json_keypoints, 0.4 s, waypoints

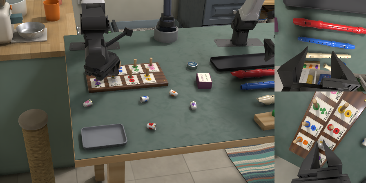R 331 -234 40, -21 20 -96, 68 74 0, 18. L 396 295 112, -2 -4 -100, 1 100 -4, 75. Camera 1392 -286 678, -82 10 -56, 10 99 3
{"right": {"points": [355.8, -257.6, 154.9, 317.8, -248.0, 39.9, 343.4, -220.1, 40.0]}, "left": {"points": [399.1, 300.3, 231.4, 396.9, 342.6, 109.5, 395.7, 247.6, 113.7]}}

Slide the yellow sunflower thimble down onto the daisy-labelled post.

{"right": {"points": [354.9, -258.4, 151.1, 311.8, -256.0, 36.0, 347.6, -217.0, 35.6]}, "left": {"points": [399.1, 300.2, 231.4, 396.9, 342.5, 109.5, 395.7, 247.6, 113.7]}}
